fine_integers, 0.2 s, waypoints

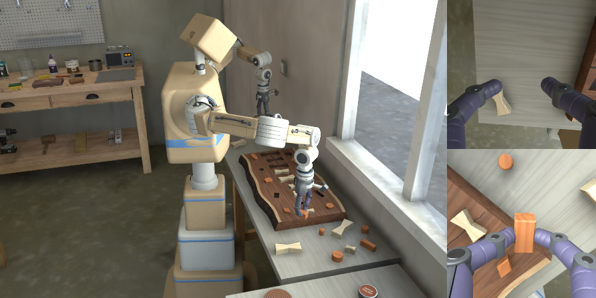R 386 -336 92, 0 0 -100, -61 -79 0, 13, tips 0 -12 145, 0 18 146. L 299 399 166, 0 0 -100, 34 -94 0, 40, tips 0 29 146, 0 -28 147. Base. Camera 125 -1605 996, -2 89 -45, 100 0 -4
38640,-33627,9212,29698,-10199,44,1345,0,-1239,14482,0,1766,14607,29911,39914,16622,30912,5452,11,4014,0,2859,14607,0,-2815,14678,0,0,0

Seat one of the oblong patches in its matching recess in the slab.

35635,-25628,9212,26672,-16602,2,26,0,2182,12107,0,-3445,10607,29927,40002,16594,30911,5538,-2,4024,0,2836,14602,0,-2824,14672,-9,15,1
